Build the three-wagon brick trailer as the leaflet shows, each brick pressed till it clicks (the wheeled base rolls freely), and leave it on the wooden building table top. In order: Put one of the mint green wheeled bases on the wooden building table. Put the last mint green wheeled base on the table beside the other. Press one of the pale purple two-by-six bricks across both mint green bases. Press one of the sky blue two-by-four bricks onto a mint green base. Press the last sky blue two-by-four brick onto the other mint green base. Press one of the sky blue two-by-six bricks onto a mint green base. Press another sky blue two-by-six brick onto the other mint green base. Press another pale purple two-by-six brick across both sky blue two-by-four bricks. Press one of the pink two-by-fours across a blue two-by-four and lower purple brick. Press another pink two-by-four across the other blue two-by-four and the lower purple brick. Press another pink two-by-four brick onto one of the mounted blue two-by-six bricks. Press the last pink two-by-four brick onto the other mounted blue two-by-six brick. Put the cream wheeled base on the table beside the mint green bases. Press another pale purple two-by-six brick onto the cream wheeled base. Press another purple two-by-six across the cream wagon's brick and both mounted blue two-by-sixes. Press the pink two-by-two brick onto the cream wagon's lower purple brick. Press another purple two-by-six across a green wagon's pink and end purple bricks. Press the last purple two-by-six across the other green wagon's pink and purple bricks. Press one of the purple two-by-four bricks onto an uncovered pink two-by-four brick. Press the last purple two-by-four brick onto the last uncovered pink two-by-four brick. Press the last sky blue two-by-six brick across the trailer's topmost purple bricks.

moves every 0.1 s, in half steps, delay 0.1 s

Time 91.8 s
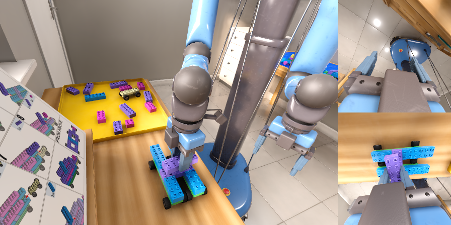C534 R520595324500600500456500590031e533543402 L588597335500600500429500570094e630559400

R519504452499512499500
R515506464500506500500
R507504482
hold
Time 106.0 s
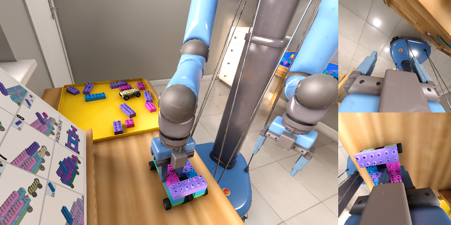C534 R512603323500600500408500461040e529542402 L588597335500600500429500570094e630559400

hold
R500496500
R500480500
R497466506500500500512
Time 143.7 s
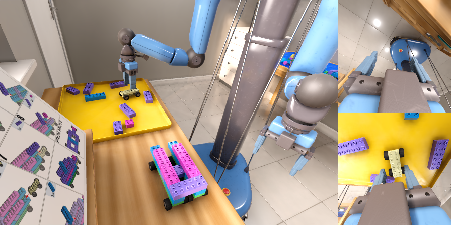C534 R461602450501600499439501579052e538561457 L588597335500600500429500570094e630559400

hold
hold
hold
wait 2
R501514501
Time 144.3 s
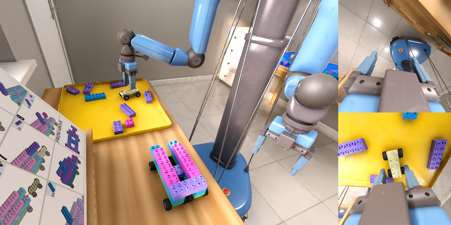C534 R461602450500600500439500579052e539561457 L588597335500600500429500570094e630559400

R501530501
R500534500
R500530500
R500524500
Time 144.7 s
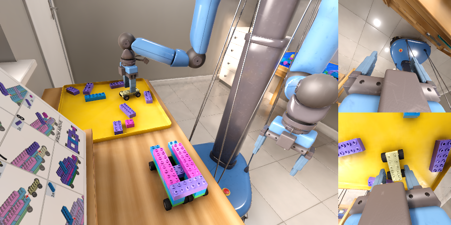C534 R461609450500600500439500579052e540562457 L588597335500600500429500570094e630559400

R500518500
R500510500
hold
hold
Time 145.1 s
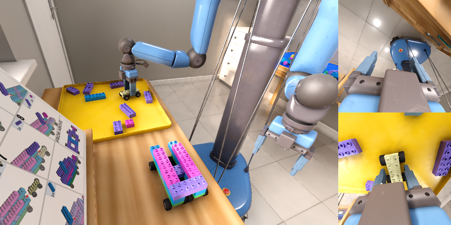C534 R461611450500600500439500579052e540562457 L588597335500600500429500570094e630559400

R500500500500500500460
R500500500500500500460
R500498500500500500460
R500498500500500500460
R500500500500500500465
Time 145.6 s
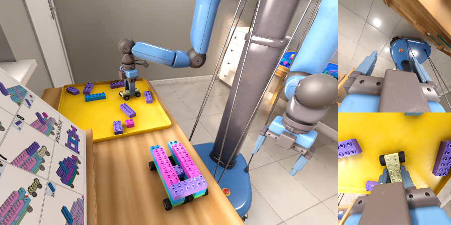C534 R461611450500600500439500579031e540562457 L588597335500600500429500570094e630559400

hold
hold
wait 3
R500482500 L477498492496502504460
R500466500 L455496484490504507460
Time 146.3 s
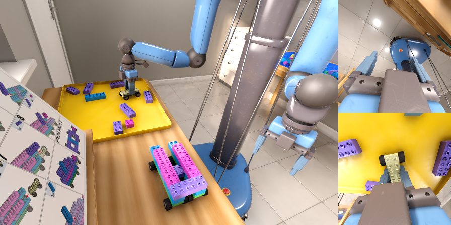C534 R461610450500600500439500579030e540562457 L586597334499600498429500570094e630559399

R500460500 L439496480490508507460
R503460494500498500500 L426494475492510509500
R515468470500484500500 L415494473493514507500
R530480440500470500500 L409494470494516506500
